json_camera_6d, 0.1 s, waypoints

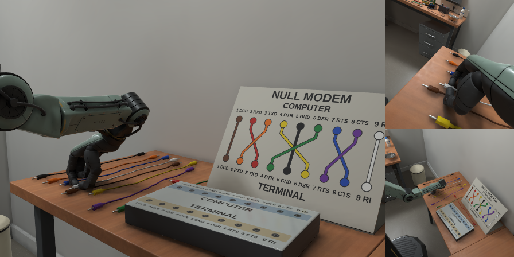R -301 161 1008, -19 98 -4, -75 -12 65, 0, tips 22 44 128, 25 67 131, 8 53 82, -13 49 73. Base. Camera 326, 0 -99 -17
{"arm": {"position": [-0.301, 0.161, 1.008], "rotation": [-0.633, -0.152, -0.759, -0.751, -0.121, 0.649], "gripper": 0.000, "thumb": [0.022, 0.044, 0.128], "index": [0.025, 0.067, 0.131], "middle": [0.008, 0.053, 0.082], "ring": [-0.013, 0.049, 0.073]}, "base": [0.000, 0.000, 0.000]}

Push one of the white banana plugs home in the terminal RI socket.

{"arm": {"position": [-0.301, 0.161, 1.008], "rotation": [-0.631, -0.156, -0.760, -0.752, -0.119, 0.648], "gripper": 0.000, "thumb": [0.025, 0.060, 0.119], "index": [0.028, 0.051, 0.121], "middle": [0.008, 0.053, 0.079], "ring": [-0.013, 0.050, 0.071]}, "base": [0.000, 0.000, 0.000]}
